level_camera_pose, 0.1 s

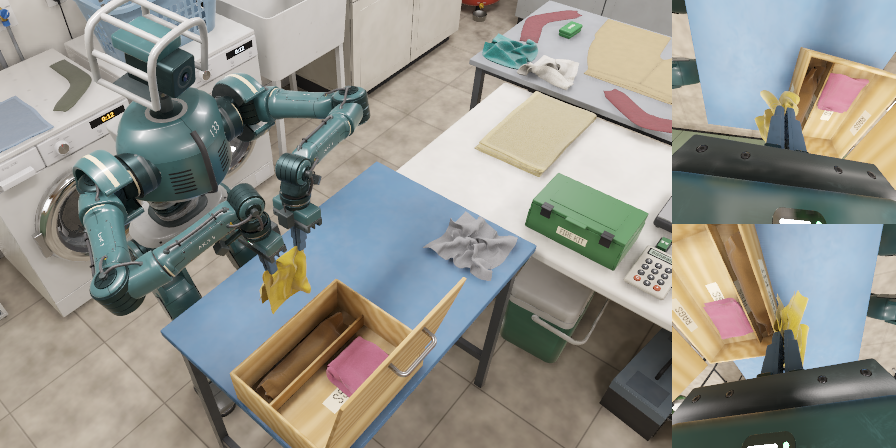R -185 1016 860, 12 99 2, -73 7 67, 4. L -122 1016 929, -1 99 -12, 74 -7 -66, 2. Base. Camera 2084, -3 72 70, 100 4 0
R454754465512599502427507567004 L469754482499599488574493434002 B500500500

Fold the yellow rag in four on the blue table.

R448758469508600505426502568005 L464758487495600491575498433005
